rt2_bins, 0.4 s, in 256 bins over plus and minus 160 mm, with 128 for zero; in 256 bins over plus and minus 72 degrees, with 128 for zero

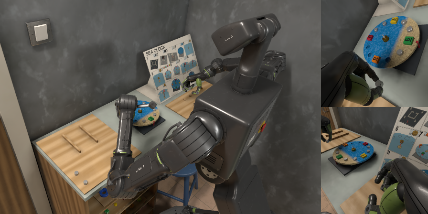R 375 -345 96, -20 61 -77, 91 40 9, 13, tips 17 27 107, 17 67 108, 6 43 74, -10 40 66, -21 39 60. L 445 41 79, 0 0 -100, -75 66 0, 4, tips 15 -33 124, 16 -59 125, 7 -46 63, -10 -42 56, -22 -41 51. Base. Camera -164 679 864, 45 -65 -61, -77 -63 9

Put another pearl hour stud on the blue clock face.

0 128 128 128 128 128 128 219 128 128 128 128 128 128 128 128 128 128 128 128 128 128 128 145 81 120 128 128 125 255 128 128 128 128 128 128 128 128 128 128 128 128 128 128 128 128 128 128
